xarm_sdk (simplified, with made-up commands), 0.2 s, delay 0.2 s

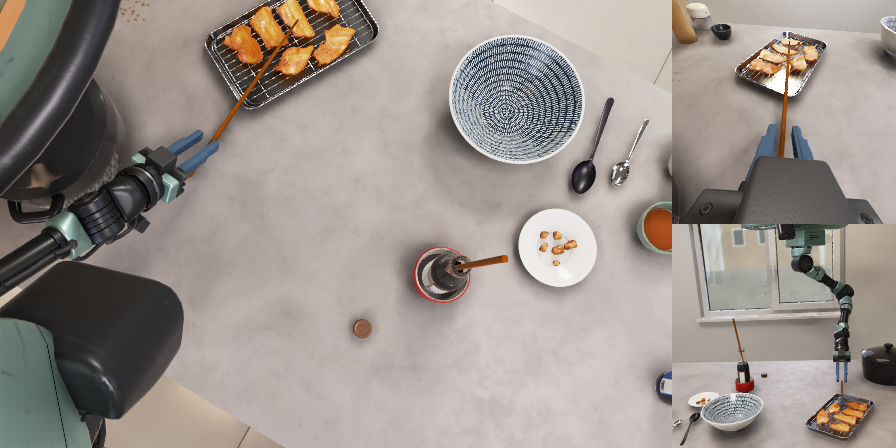R 181 364 43, 60 49 -63, 64 -77 0, 22. Camera 318 14 1019, 4 16 -99, 96 -26 -1
arm.set_servo_cartesian([180.7, 363.9, 42.7, 179.9, -50.7, 39.5])
arm.set_gripper_position(234)

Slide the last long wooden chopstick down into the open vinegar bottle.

arm.set_servo_cartesian([189.9, 371.2, 21.6, 179.9, -50.7, 39.5])
